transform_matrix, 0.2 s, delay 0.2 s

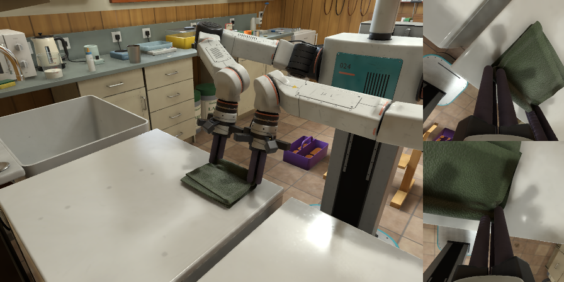R 554 -243 28, 28 -1 -96, 83 -50 25, 10. L 554 -97 28, 28 4 -96, 84 -50 22, 10. Camera 1100 282 488, -63 -63 -46, -70 72 -2
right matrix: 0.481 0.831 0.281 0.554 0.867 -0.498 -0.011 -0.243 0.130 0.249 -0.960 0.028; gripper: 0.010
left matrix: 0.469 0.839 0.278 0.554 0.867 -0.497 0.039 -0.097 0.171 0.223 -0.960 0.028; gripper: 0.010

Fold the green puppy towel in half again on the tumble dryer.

right matrix: 0.480 0.832 0.276 0.554 0.868 -0.496 -0.013 -0.243 0.126 0.246 -0.961 0.027; gripper: 0.005
left matrix: 0.470 0.839 0.274 0.554 0.866 -0.498 0.041 -0.097 0.171 0.218 -0.961 0.033; gripper: 0.034
